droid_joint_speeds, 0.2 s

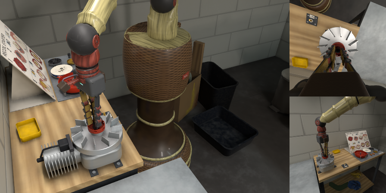R joints 70 41 17 58 0 64 -154, 286 -706 155, 0 1 -100, 99 -10 0, 18. Torso joints 245. Base. Camera 831 -1110 718, -52 62 -58, 77 64 0

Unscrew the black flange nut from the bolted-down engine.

[0.00, -0.04, 0.03, 0.04, -0.01, -0.07, -0.93, 0.93, 0.000, 0.000, 0.000, 0.00]
